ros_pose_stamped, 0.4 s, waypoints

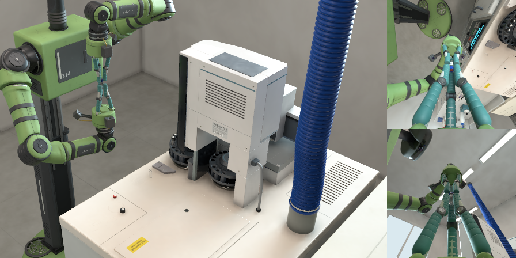R 310 -30 263, 0 0 100, 24 -97 0, 10. L 310 -30 297, 0 0 -100, 68 74 0, 11. Camera 1555 -1031 1096, -54 65 -53, 76 65 4
right_pose: {position: {x: 0.3100, y: -0.0297, z: 0.2625}, orientation: {x: 0.000, y: -0.001, z: -0.993, w: 0.120}}
right_gripper: {position: 0.0101}
left_pose: {position: {x: 0.3100, y: -0.0296, z: 0.2974}, orientation: {x: 0.362, y: 0.932, z: -0.002, w: 0.000}}
left_gripper: {position: 0.0107}

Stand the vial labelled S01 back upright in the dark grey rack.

right_pose: {position: {x: 0.3102, y: -0.0298, z: 0.2628}, orientation: {x: 0.000, y: -0.001, z: -0.992, w: 0.125}}
right_gripper: {position: 0.0273}
left_pose: {position: {x: 0.3097, y: -0.0297, z: 0.2972}, orientation: {x: 0.364, y: 0.931, z: -0.002, w: 0.000}}
left_gripper: {position: 0.0000}
